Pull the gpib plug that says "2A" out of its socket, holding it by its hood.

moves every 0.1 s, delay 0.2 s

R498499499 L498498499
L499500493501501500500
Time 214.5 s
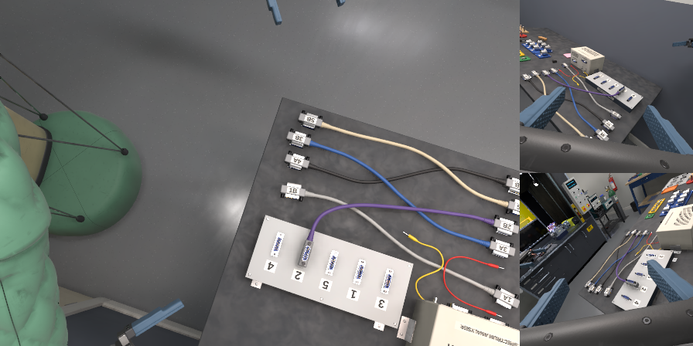C579 R481661223582525551544529415110e434564289 L524668361531526409405502468110e407712462

L500503483503502500500
R499499499 L502506471506504500500
L503510463508505500500
L503512455510507500500
L503514449511508500500e532490467
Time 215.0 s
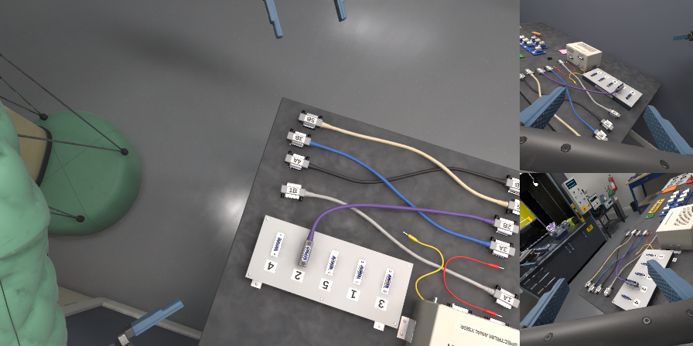C579 R481661223582525551544529415110e434564289 L526671351526532409404504473110e413710457

L503515447512508500500e533489463
L502517447512508500500e532488461
L503517448512507500500e531486460
L503518447512507500460e531485458
L502519448512508500460e529485456
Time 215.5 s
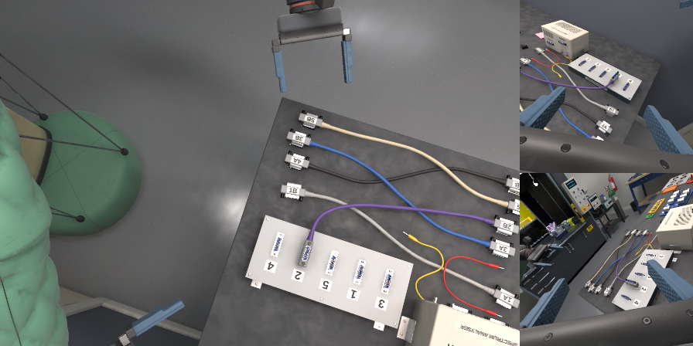C579 R481661223582525551544529415110e434563289 L528681324514550415401507489110e428704441

L502520449512508500460
L502521449512508500460
L501521451512507500478
L501523452512507500500
L500524453512508500500
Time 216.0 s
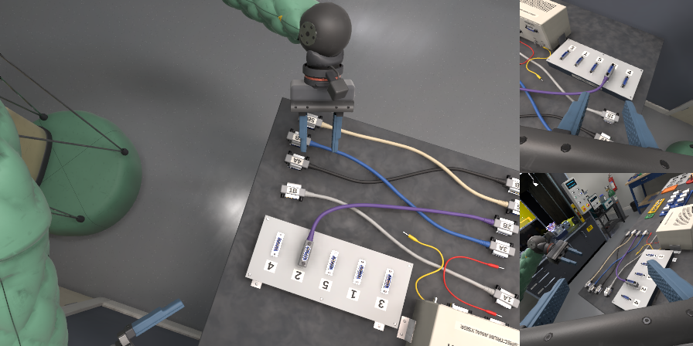C579 R481661223582525551544529415110e434563290 L531693297501567426400507505046e441696420

L500527453512508500500e516483443
L499528454511508500500
L498532455511508499500
L498534459512507499500
L496534465511507500500
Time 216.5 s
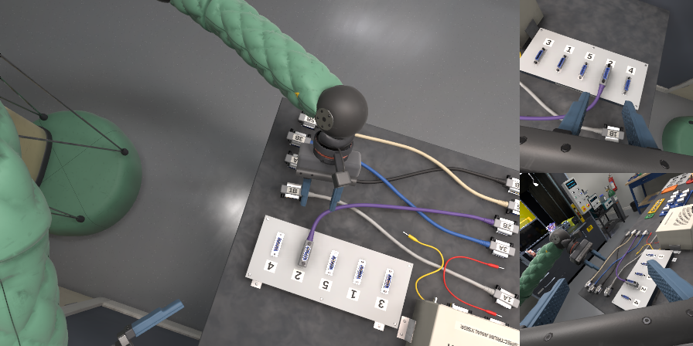C579 R481661223582525551544529415110e434563290 L531708273491581442402504521046e449687395

L495532471510506500500
L495528479507505499500
L496522486504502499500
L497513493
L498504498
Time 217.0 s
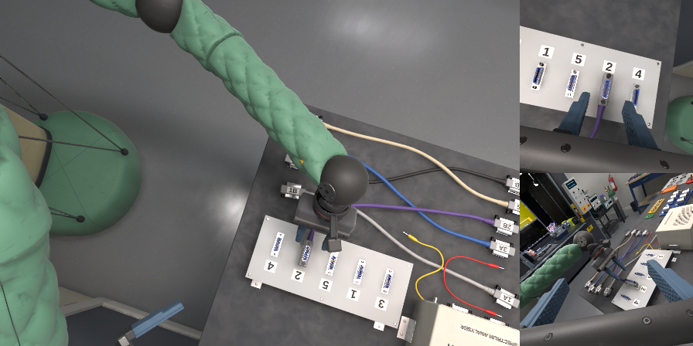C579 R481661222582525551544530415110e434563290 L530725259486589456405500530046e450682376

R499498502
hold
L498498501
hold
L499500500
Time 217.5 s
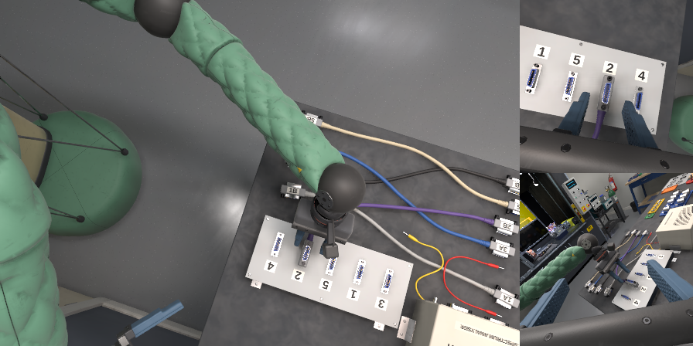C579 R481661222582525551544529415110e434563290 L530726258486589456405500530046e450683375

L498508497
L497517493e494502477
L496521491e493503474
L496520490e494501475
L497517494
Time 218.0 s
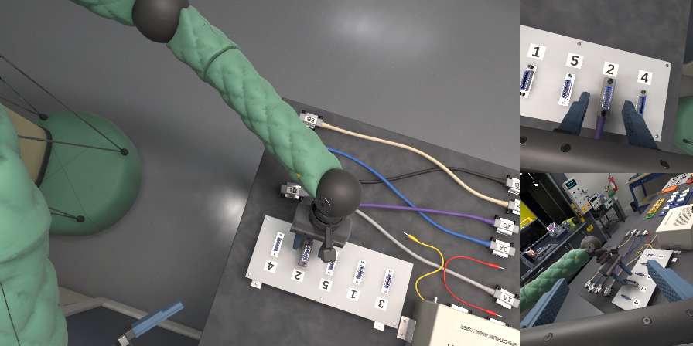C579 R481661223582525551544529415110e434563290 L529733255486589456405500530046e448685371

L497511496
L498504499
L498499500
L499498501500500500460
L499497501500500500460
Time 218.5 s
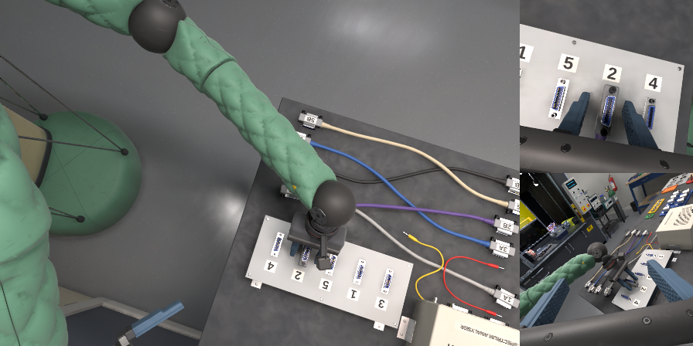C579 R481661223582525551544529415110e434563290 L528739253486589456405500530046e447686368

L499497501500500500460
L499498501500500500472
hold
L499497501
L499495501
L499493501
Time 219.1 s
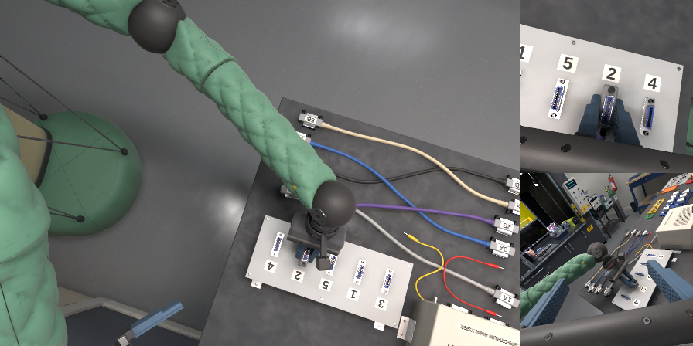C579 R481661222582525551544529415110e434563290 L528738252486589456405500530018e447686368

L499490501
L499486501
L499482501
L499480501
L499485502
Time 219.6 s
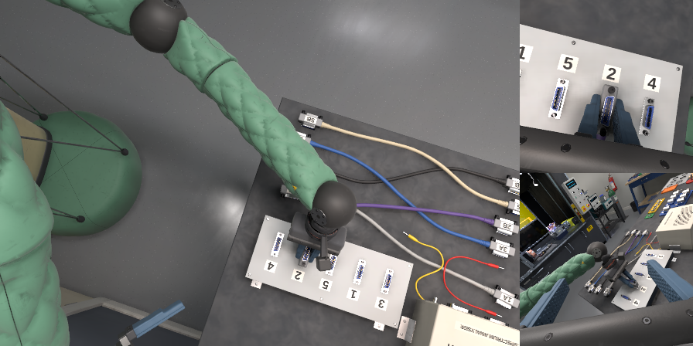C579 R481661222582525551544530415110e433563290 L528737252486589457405499530018e448685369

L499491502
L500495501
hold
hold
hold
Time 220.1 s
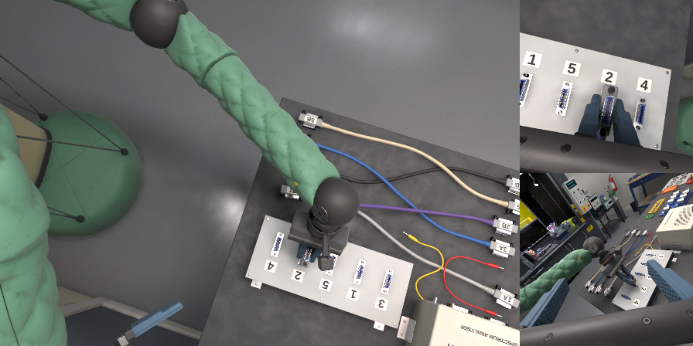C579 R481661222582525551544529415110e434563290 L528731252486589456405500530018e449684369

hold
hold
L498497503
L498496503
hold
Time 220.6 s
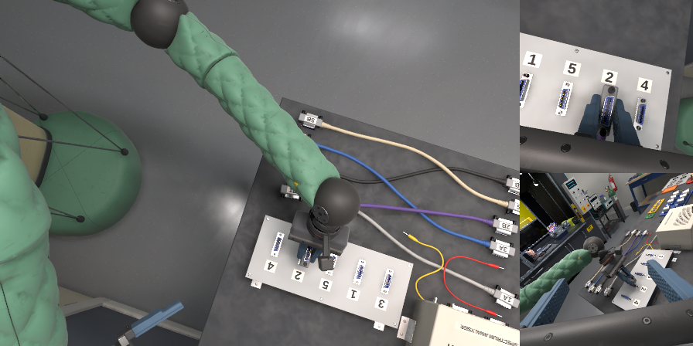C579 R481661223582525551544529415110e434563290 L528731252486589456405500530018e449684370

hold
hold
L500496510500501500500
L502495519500503500500
L505495530500505500500
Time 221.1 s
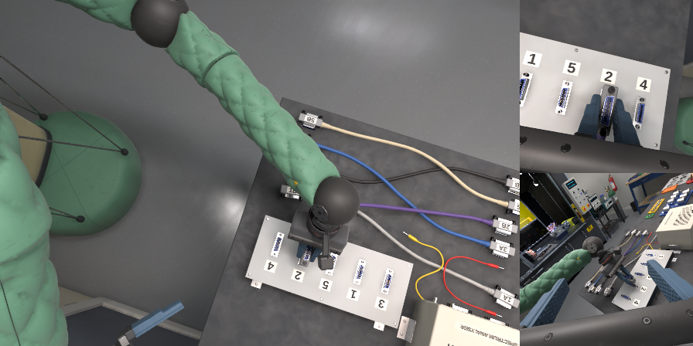C579 R481661222582525551544529415110e434563290 L528731254486589456405500531018e449684371

L506497536499506500500
L508505541500507500500e501501513
L507514539500507500500e499504508
L504522531500507500500
L503526522500506500500
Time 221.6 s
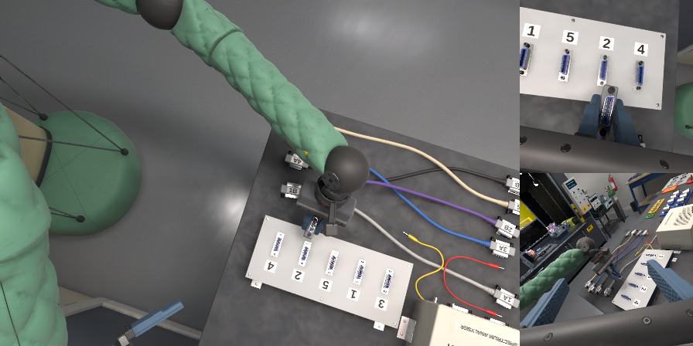C579 R481661223582525551544529415110e434563290 L532733272481589458409500541018e449686383

L501526512500505500500
L500522506500504499500
R498498500 L499515502500503499500
R498498500 L499509502
L498505501
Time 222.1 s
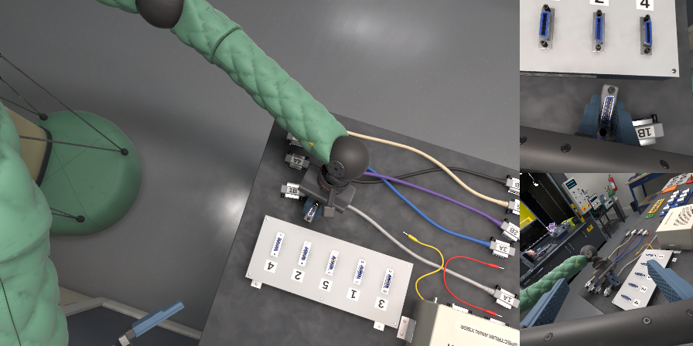C579 R481661223582525551544529415110e434563290 L533746278478589459413500548018e448688383

L498502500
R499499501
L499499501
hold
R499498501
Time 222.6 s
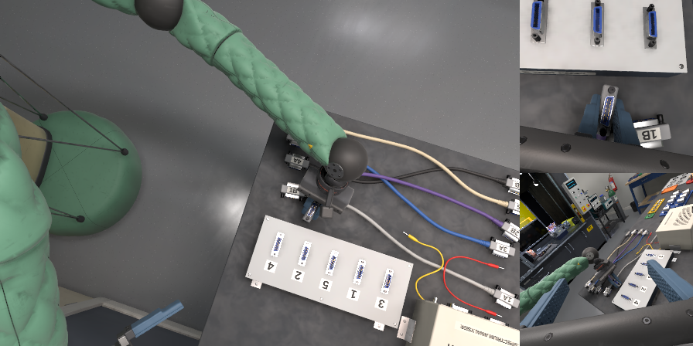C579 R481661223582525551544529415110e434563290 L533748278478589460413500549018e448689383

L499498501500500500524
hold
hold
hold
hold
hold
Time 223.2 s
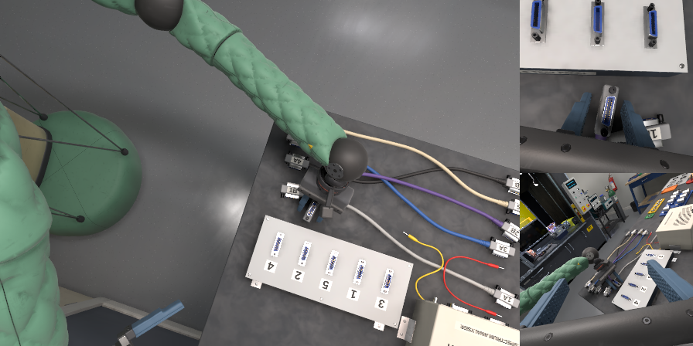C579 R481661223582525551544529415110e434563290 L533748278478589460413500549042e448689383

L499497501
L500491503
L502482506
L504470510
L506462514
L508454517
L510449520e510480503
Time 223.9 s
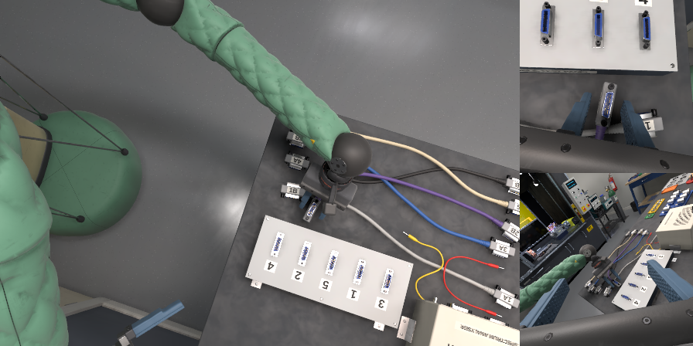C579 R481661222582525551544529415110e434563290 L534740281478589460413500549042e450685387

L510451520e510481501
L508458517
L507467514
L505475511
L502486505
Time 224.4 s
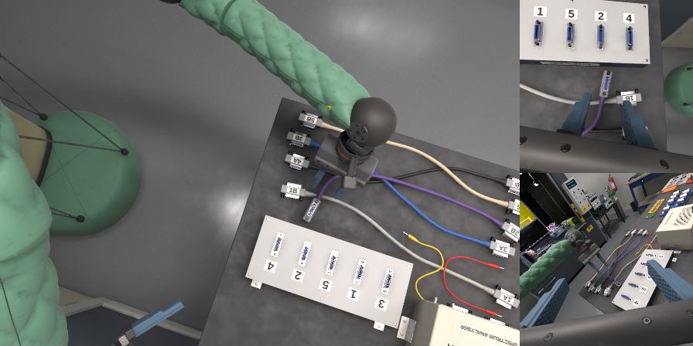C579 R481661223582525551544529415110e434563290 L539717290478589460413500549042e454678395

hold
hold
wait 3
L498499499
hold
hold
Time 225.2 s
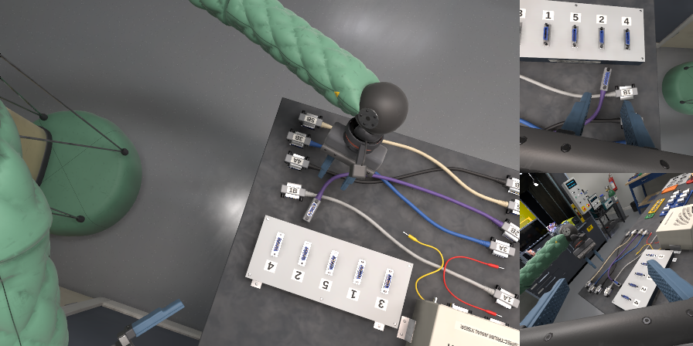C579 R481661223582525551544529415110e434563290 L541712292478589460413500549042e455676395

hold
hold
hold
hold
hold
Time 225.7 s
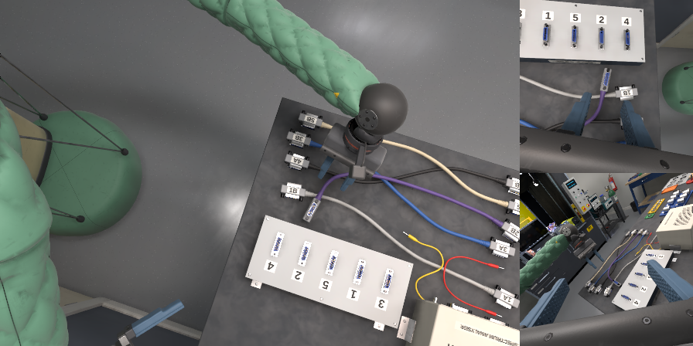C579 R481661223582525551544529415110e434563290 L540713292478589460413500549042e455676395

hold
hold
hold
hold
hold
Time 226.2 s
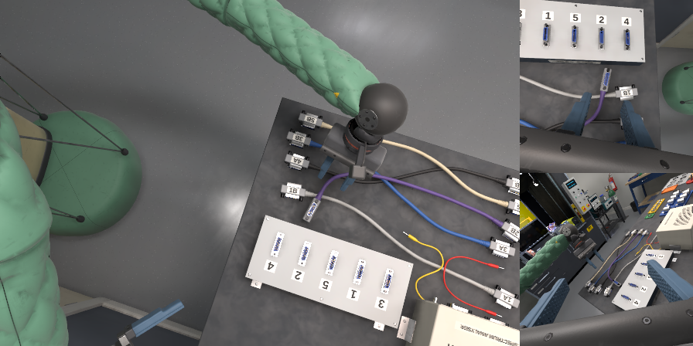C579 R481661223582525551544529415110e434563290 L540713292478589460413500549042e455676395

done
